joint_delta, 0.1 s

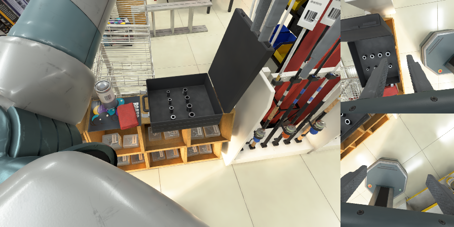R joints 112 27 -82 109 -65 100 -94, 494 -77 581, 0 0 -100, 0 -100 0, 128. L joints 112 26 -97 86 109 -95 14, 643 127 545, 0 0 -100, -71 -70 0, 41. Torso joints 738. Camera 116 43 819, 46 35 -82, 60 -80 0

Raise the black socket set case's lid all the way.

R500500500501500500500500 L500500500499501499500500
